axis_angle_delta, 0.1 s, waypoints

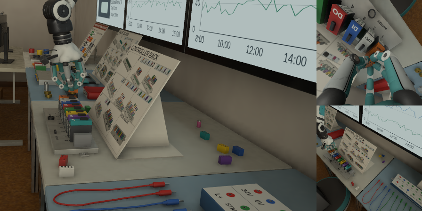R 265 104 891, 23 5 -97, 18 98 10, 16, tips 0 -11 146, 17 -6 144, 10 14 144, -9 18 145, -13 -8 143. Base. Camera 124 -1185 1160, 32 92 -24, 95 -31 9

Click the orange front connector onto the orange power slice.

position: -0.3 0.1 -0.5; rotation: -0.91 -0.11 0.39 1.2; gripper: 0.1; thumb: 0.1 1.4 -0.8; index: -1.5 0.6 -0.9; middle: -0.5 -1.8 -1.0; ring: 0.5 -2.0 -1.1; little: 0.6 1.1 -0.5
base: 0.0 0.0 0.0
